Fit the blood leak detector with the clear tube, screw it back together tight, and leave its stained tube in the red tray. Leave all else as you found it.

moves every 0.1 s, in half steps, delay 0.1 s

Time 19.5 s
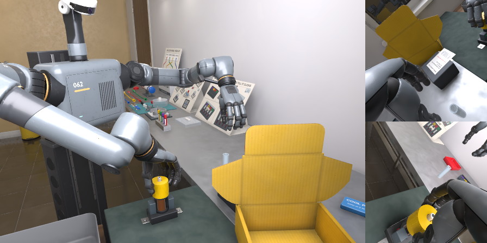C518 R482597412499600500559501581043t517517624i526577625m506576625r485575621e393511376 L541573473500600500477500597056t517489624i527417625m506417624r484417621e503546577

Rt500508499i500496499m500499499
Rt501519496i499490498m500496498
Rt502527492i499484496m500492497
Rt502525493
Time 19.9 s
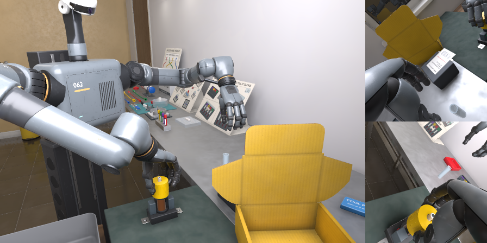C518 R482597412500600500558500581040t517520624i526577625m506577625r485572621e393511376 L541573473500600500477500597056t517489624i527417625m506417624r484417621e503547577

R500500500500482500500t503527493i498481496m500488498r500496500
R500500500500452500500m500488498
R502500499500424500500
R500500500500404500500
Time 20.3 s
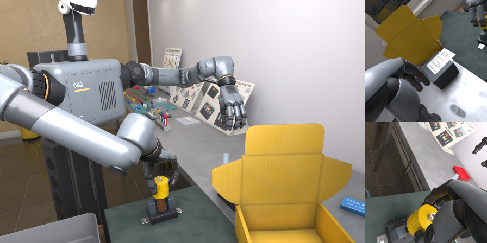C518 R482597412500600500537500593039t516520623i526576625m506576625r485569621e396513376 L541573473500600500477500597056t517489624i527417625m506417624r484417621e503546577

R500500500500394500500
R500500500501390502500e591512537
R500500500499390502500
R498500501498390501500
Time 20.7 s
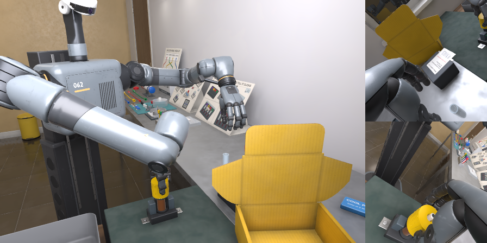C518 R483597412500600501460500591039t516520623i526576625m506576625r486568621e413518381 L541573473500600500477500597056t517489624i527417625m506417624r484417621e503547577

R498498501498392501500
R498498501498392501500
R498498501498390501500e544478543
R498498501499390502500
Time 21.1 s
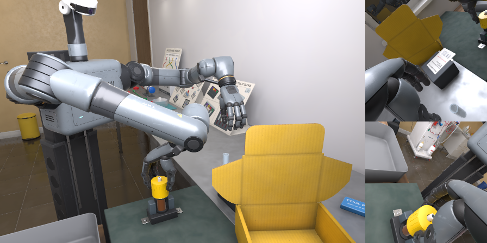C518 R483597412501600500405501533039t516519624i526575625m506575625r486568621e428518391 L542573473500600500476500597056t517489624i527417625m506417624r484417621e503547577

R498498501499392502500
R498498499500392500500
R498498499500392500500e496452516
R498498499500392500500
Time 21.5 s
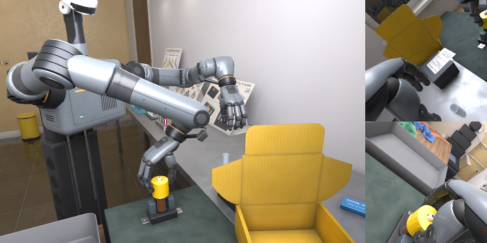C518 R483597412500600500412501452039t516519624i526575625m506575625r486568621e432512397 L542573473500600500477500597056t517489624i527417625m506417624r484417621e503547577

R498498499500392500500
R498498499500390500500
R498498499500390500500e459454487
R498498499498392501500
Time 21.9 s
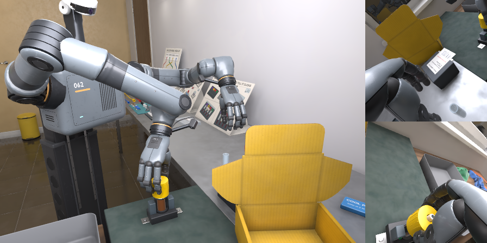C518 R483597413500600500476500403039t517519624i526575625m506575625r486568621e428502397 L542573473500600500477500597056t517489624i527417625m506417624r484417621e503547577

R498498499500392500500
R499498498500392500500
R499500498500392500500e420480463
R499500498502392499500
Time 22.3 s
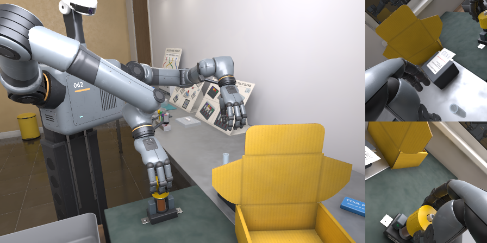C518 R482597413500600500554500416039t517519624i526575625m506575625r486568621e415494392 L541573473500600500477500597056t517489624i527417625m506417624r484417621e503547577

R498500499502398499500t501515497i499491498m500495498
R498500499502412499500t500499500i500499500m500499500e438496481
R499500498502438499500i500501500m500501500r500501500
R500500500502470499500t500498500i500501500m500501500r500502500
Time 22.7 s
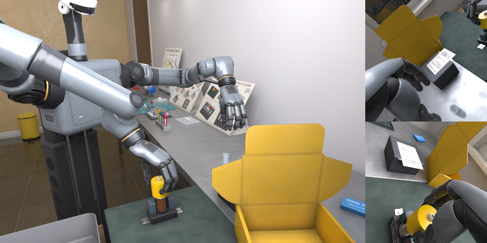C518 R482597412500600499596500472042t518518624i526576625m506576625r486568621e399492386 L541573473500600500477500597056t517489624i527417625m506417624r484417621e503547577

R500500500502510499500t499498500i500502500m500502500r500503500
R500500500502548499500t499498500i500502500m500503500r500504500
R500500500502578499500t499492500i501508500m500508500r499511500
R501498502500598500500i501509500r499511500e570502525
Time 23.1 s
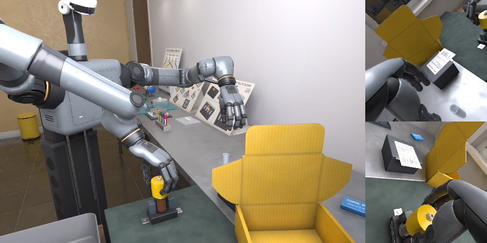C518 R482597412499600500590501457047t517515624i526579625m506578625r485572621e399493386 L541573473500600500477500597056t517489624i527417625m506417624r484417621e503547577

R502498501499608498500t500495500i500505500r499511500
R502500499499610498500m500501500
R500500500500610500500i500498500e581522540
R498500501501612502500
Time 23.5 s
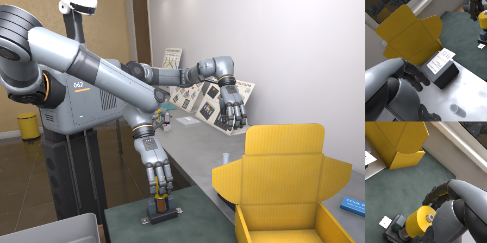C518 R483597412501600500532500405059t517509624i527585625m506584625r484584621e415495391 L542573473500600500477500597056t517489624i527417625m506417624r484417621e503546577

R500500500500612500500
R500500500500610500500
R500502500500610500500
R500502500500610500500
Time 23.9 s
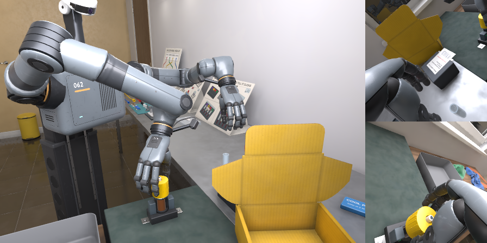C518 R482597412500600500451500413058t517509624i527584625m506584625r484584621e428502397 L541573473500600500477500597056t517489624i527417625m506417624r484417621e503547577

R500500500500608500500e519542501
R500500500500608500500
R500502500500608500500
R498502499501608498500
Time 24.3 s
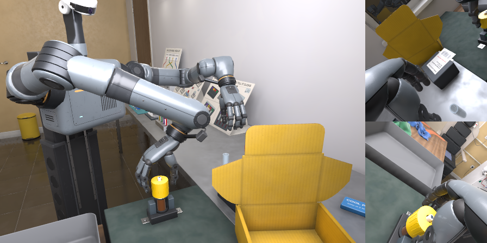C518 R483597412500600500403500477058t517509624i527584625m506584625r484584621e433512397 L541573473500600500477500597056t517489624i527417625m506417624r484417621e503547577

R497500497499608498500e471528465
R499500498499608498500
R500502500501610498500e449510457
R498502501501610498500
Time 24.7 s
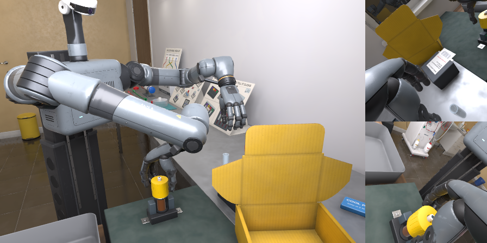C518 R483597412500600500417500556058t517509624i527584625m506584625r484584621e427519390 L541573473500600500477500597056t517489624i527417625m506417624r484417621e503547577

R498500499500608500500
R498500501499608498500
R498500501499610498500
R498500501501610498500e407476469
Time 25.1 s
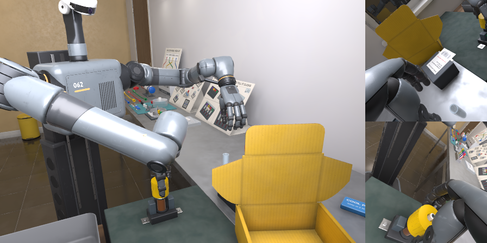C518 R483597412499600499485501599058t517509624i527584625m506584625r484584621e412519381 L541573473500600500477500597056t517489624i527417625m506417624r484417621e503547577

R498498501501602496500
R499498502499588496500
R499498502499562498500t500505500i500495500m500494500r500495500
R501498502t500510500i499489500m500488500r501489500
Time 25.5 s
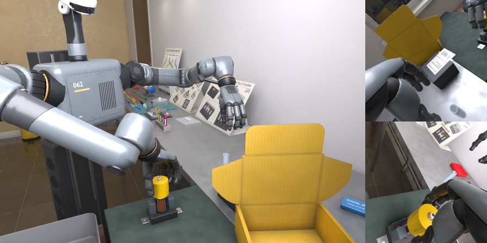C518 R482597412499600500554500584058t517509624i527584625m506584625r484584621e395514376 L541573473500600500477500597056t517489624i527417625m506417624r484417621e503547577

Rt500511500i499488500m500487500r501488500
Rt500511500i499489500m500492500r501488499
Rt500500499i500498500m500498499r500494499
Rt501511498i500494498m500497498
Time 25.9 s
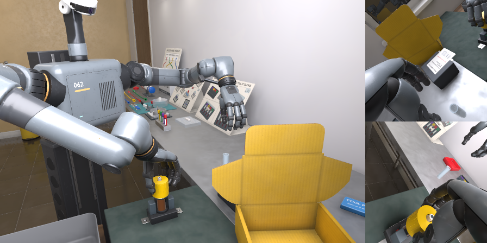C518 R483597412500600500559500581042t517517624i526575625m506575626r485571621e393512376 L542573473500600500477500597056t517489624i527417625m506417624r484417621e503547577

Rt502522495i499488497m500493497
R499500498500482500500t502527493i499484496m500491497
R500500500500452500500
R500500500500422500500t502527493i498481496m500488497r500498500
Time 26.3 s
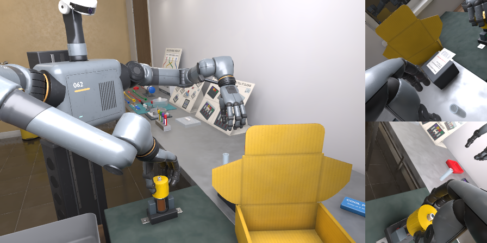C518 R482597412500600500550500586040t517519623i526575625m506575625r485569621e394513376 L541573473500600500477500597056t517489624i527417625m506417624r484417621e503547577

R500500500500402500500
R500500500500394500500
R500500500498392501500t504527493e590514536
R500500500498392501500
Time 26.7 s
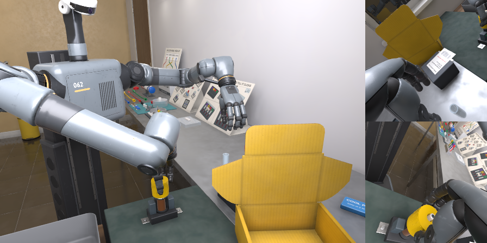C518 R483597412500600501480499598039t516519623i526575625m506575625r486567621e408519379 L541573473500600500477500597056t517489624i527417625m506417624r484417621e503546577

R500498500498390501500
R498498501498390501500e569492548
R498498501498390501500
R498498499499390502500
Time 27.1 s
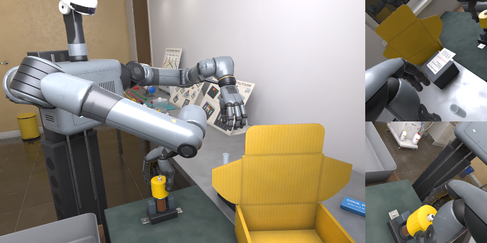C518 R483597412501600500414500551039t516519623i526575625m506575625r486567621e425519388 L542573473500600500477500597056t517489624i527417625m506417624r484417621e503547577

R498498499499392502500
R498498501500392500500e519462530
R498498499500392500500
R498498499500392500500
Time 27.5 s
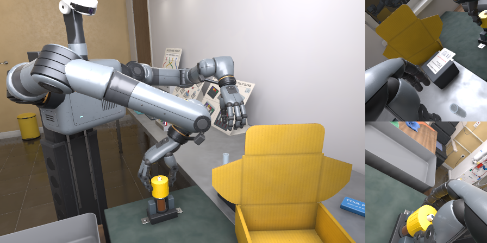C518 R483597412500600500404500472039t516519623i526574625m506575625r486567621e432514396 L542573473500600500477500597056t517489624i527417625m506417624r484417621e503547577

R498498499500392500500
R498498499500392500500
R499498498498392501500e469452495
R499498498498392501500
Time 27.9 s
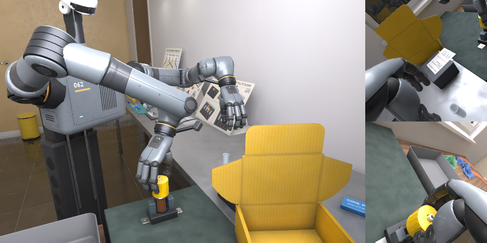C518 R483597412500600500456500410039t517518624i526574625m506574625r486567621e429505397 L542573473500600500477500597056t517489624i527417625m506417624r484417621e503547577

R498498499500392500500
R498498499501390502500
R499498498501390502500e426468468
R499498498502392499500
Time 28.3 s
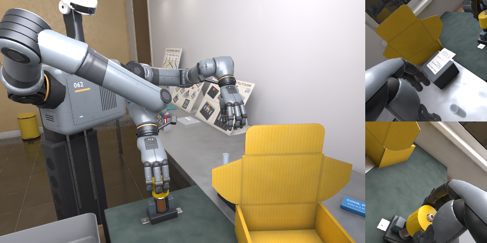C518 R482597412499600500536500407039t517518624i526574625m506574625r486567621e419496393 L542573473500600500477500597056t517489624i527417625m506417624r484417621e503547577

R498500501502392499500
R498500501502400499500t501515498i499491499m500495499
R498500501502412499500t500499500i500499500m500499500e438498481
R498500501501438498500i500501500m500501500r500501500
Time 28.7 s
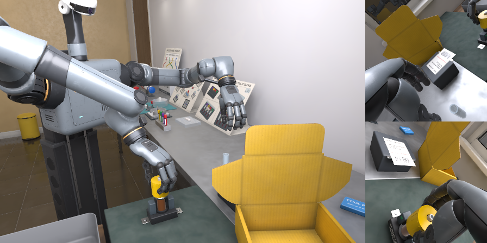C518 R482597412499600500591500459040t517518624i526575625m506575625r486567621e401494385 L541573473500600500477500597056t517489624i527417625m506417624r484417621e503547577

R498500501502470499500t500498500i500501500m500501500r500502500
R500500500502508499500t500498500i500501500m500502500r500503500
R500500500502548499500t500497500i500502500m500502500r500504500
R500500500502578499500t500493499i501508499m500508499r499512500
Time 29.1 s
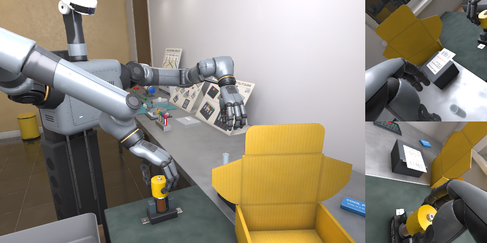C518 R482597412500600500595500470045t517516624i526577625m506577625r485570621e397494384 L541573473500600500477500597056t517489624i527417625m506417624r484417621e503547577

R500500500500598500500t500493500i501510499r499512501e573500526
R502498499500608500500t500495500i501506499r499511500
R502498501498610501500i500501500
R502500499498612501500e583520540
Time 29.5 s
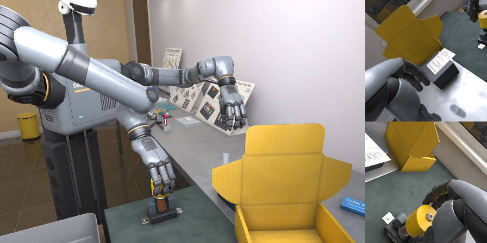C518 R482596412500600501551500414060t517509624i527586624m506584624r484582621e410494389 L541573473500600500477500597056t517489624i527417625m506417624r484417621e503547577

R500500500500612500500t500501500r500501500
R500500500500610500500i500499500
R500500500500610500500
R500500500500610500500
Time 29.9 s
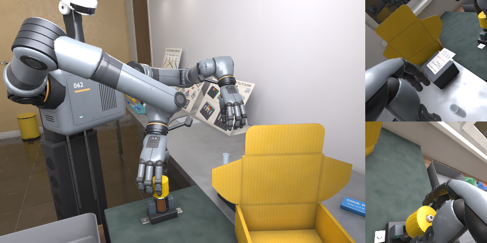C518 R482596412500600500470500404059t517509623i527584624m506585624r484584621e425500396 L541573473500600500477500597056t517489624i527417625m506417624r484417621e503547577

R500502500500610500500e530542508
R500502500500608500500
R500500500500608500500
R499500498499608498500
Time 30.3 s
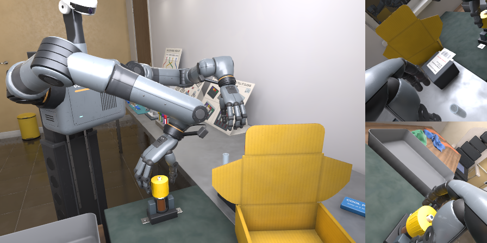C518 R482596412500600500409500458058t517510624i527584624m506585624r484584621e432510397 L542573473500600500477500597056t517489624i527417625m506417624r484417621e503546577

R499500498499608498500
R498502499499608498500
R498502499499610498500e461518462
R499500498501610498500
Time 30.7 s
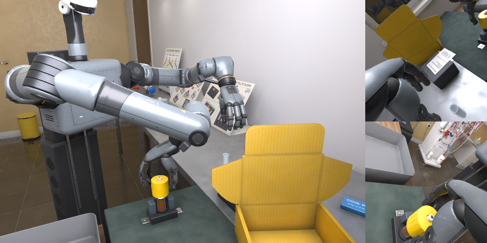C518 R482597412500600499407500538058t517510624i527584624m506585624r484584621e429519392 L541573473500600500477500597056t517489624i527417625m506417624r484417621e503547577

R499500498501608498500
R498502499501608498500
R498500501499610498500e416490456
R498500501499610498500
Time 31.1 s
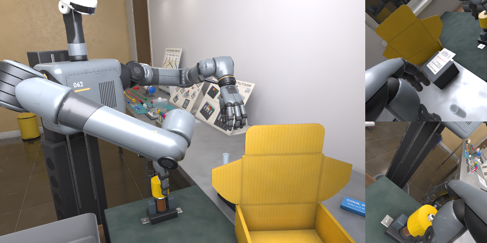C518 R483597412500600500466500594058t517510624i527584624m506585624r484584621e416520382 L541573473500600500477500597056t517489624i527417625m506417624r484417621e503546577

R498500501501608498500
R498500501501602498500
R498498501499590498500e430468490
R499498502499562496500t500506500i499494500m500495500r501494500
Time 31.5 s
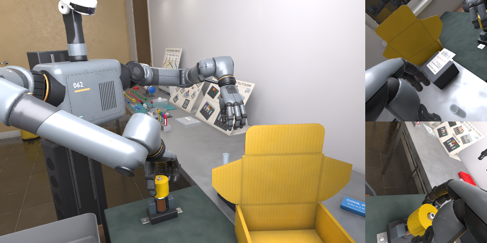C518 R482597412499600500543500590058t517510624i527584624m506585624r484584621e398517376 L541573473500600500477500597056t517489624i527417625m506417624r484417621e503547577

Rt500511500i499488500m500489500r501489500
Rt500512500i499488500m500488500r501488500
R500500500500498500500t500511500i499489500m500488500r501489500
Rt500502500i500498500m500501500r500497500
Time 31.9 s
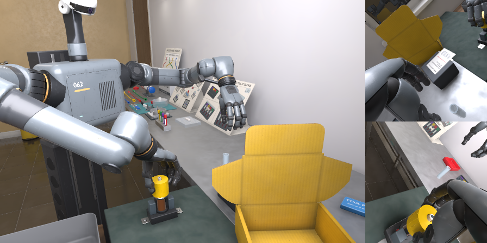C518 R483596412500600500559500581042t517517624i526576625m506576625r485573621e392513376 L541573473500600500477500597056t517489624i527417625m506417624r484417621e503546577

Rt501514497i500493498m500499498
Rt502525494i499488497m500496498
R499500498500482500500t502527493i499485497m500493498
R500500500500452500500t502527493i498481496m500489498r500499500
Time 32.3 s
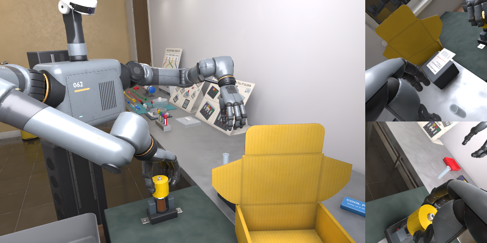C518 R482596412500600500557500582040t517520623i526576625m506577624r485572621e392513376 L541573473500600500477500597056t517489624i527417625m506417624r484417621e503546577

R502500501500424500500r500497500
R502500501500404500500
R500500500500394500500
R500500500499390502500e593510537
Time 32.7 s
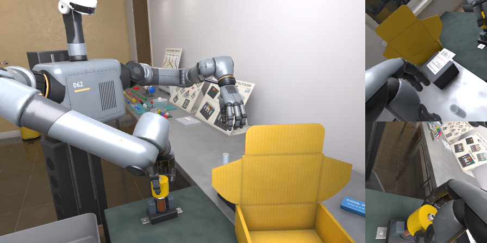C518 R482596412501600500501500600039t516520623i526576625m506576625r485569621e402518377 L541573473500600500477500597056t517489624i527417625m506417624r484417621e503546577

R501500502499390502500
R501498502498390501500
R499498502498390501500t504527492
R499498502498390501500
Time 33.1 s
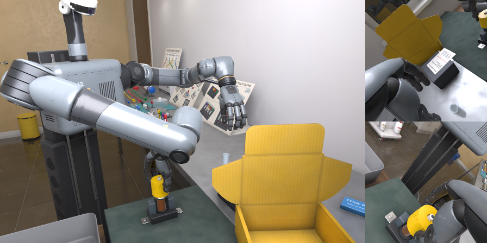C518 R483596412501600501427500568039t516520624i526575625m506576625r485569621e421520385 L542573473500600500477500597056t517489624i527417625m506417624r484417621e503547577

R498498501498390501500e547474544
R498498501498390501500
R498498501498392501500
R498498501498392501500
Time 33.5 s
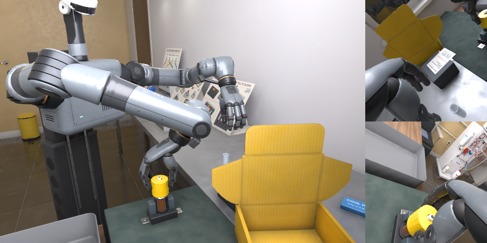C518 R483597412500600500400500492039t516519623i526575625m506575625r485569621e431516394 L542573473500600500477500597056t517489624i527417625m506417624r484417621e503547577

R498498499500390500500
R498498499500390500500
R498498499500392500500e477450501
R498498499500392500500
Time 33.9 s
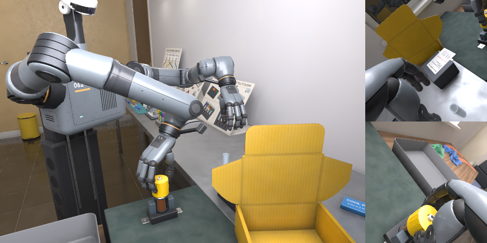C518 R483597412500600500438500421039t516519623i526574625m506575625r485569621e431508397 L542573473500600500477500597056t517489624i527417625m506417624r484417621e503547577

R498498499500390500500
R498498499500390500500t504529492i499483496
R498498499500390500500
R498496499500392500500e423470465
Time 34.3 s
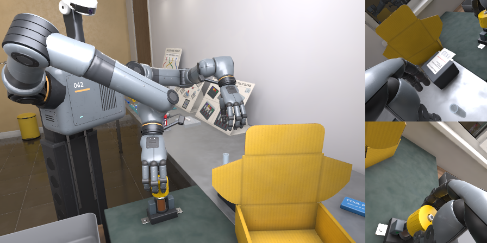C518 R483596412499600500516500401039t517519623i526574625m506575625r485569621e422499394 L541573473500600500477500597056t517489624i527417625m506417624r484417621e503547577

R498496499502392499500
R498496499502390499500e407488463
R498496501502398499500
R498496501502412499500
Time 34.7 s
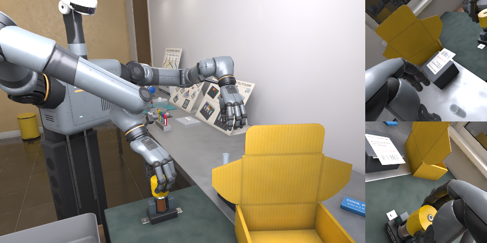C518 R482596412499600499583500444039t517519623i526575625m506575625r485569621e405494386 L541573473500600500477500597056t517489624i527417625m506417624r484417621e503547577

R499498502502438499500
R501498502503472497500
hold
R501498502502500499500
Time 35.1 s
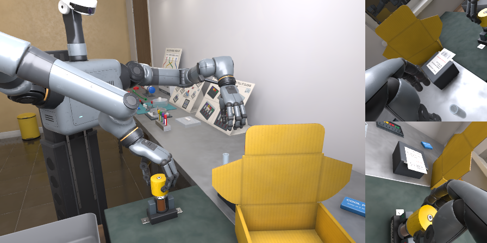C518 R482595412500600500598500478039t517519623i526575625m506575625r485569621e395495383 L541573473500600500477500597056t517489624i527417625m506417624r484417621e503547577

hold
hold
R500486500 L485502484500504500500t500498500i500501500r500502500
R501468502 L467504466500506500500t500493500i500503500m500502500
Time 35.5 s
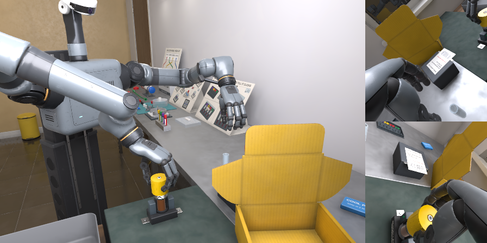C518 R482595412500600500598500478039t517519623i526575625m506575625r485569621e394495383 L541573473500600500477500597056t517489624i527417625m506417624r484417621e503547577

R501450502e478476509 L448506447500508500500t500498500i500501500m500501500
R498438501 L434510432500512500500t500494500i500504500m500502500
R496432493500502500500 L425510424500512500500t500502500i500501500
R492434481501506502500 L422510421500512500500i500500501
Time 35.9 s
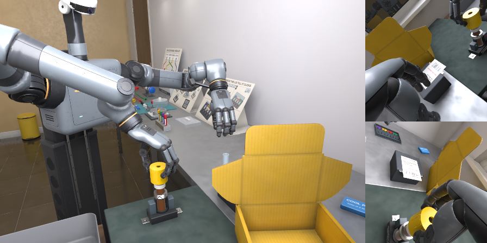C518 R482583413500600500598500478038t517520623i526573624m506577625r485569621e390491384 L529575460500600501484499599049t517485624i527420625m506419624r484418621e506550570

R482444455501512502500t504527493i499487497m500487496 L422510421498514501500i500499500
R472456429500518500500r500496499 L424512422498514501500
R463466413502524499500 L424510421500512500500
R461472405500526500500 L424510421500512500500
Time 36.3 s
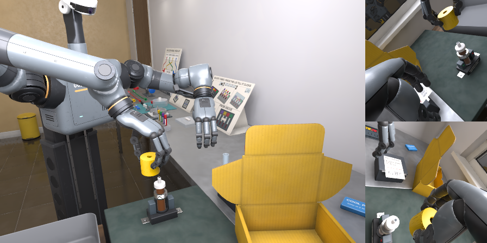C518 R478572401500600500595500467037t518521623i526571624m506577625r486568621e377491384 L512577443500600501494499600051t517487624i527420625m506419625r484418621e511556555

R460476403500526500500t502527492r500499500 L424512422498514499500
R465478410500526500500 L424512422498514499500
R471482431501520502500 L425510424498512501500
R482488453499514502500r500501500 L428512426498512501500
